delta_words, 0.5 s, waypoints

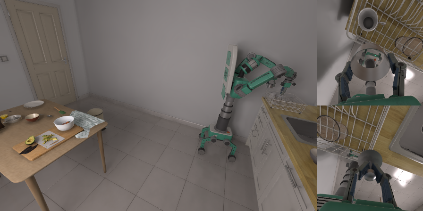R 1438 497 1505, 0 100 0, -27 0 -96, 8. L 1524 495 1814, 1 100 -1, 25 -1 -97, 82. Base. Camera 1619, 3 44 90, 100 -6 0

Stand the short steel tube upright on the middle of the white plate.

R right 1 up 1 away 3 tipaway 0 close 8 L right 1 away 3 tipaway 0 close 10 B476485476
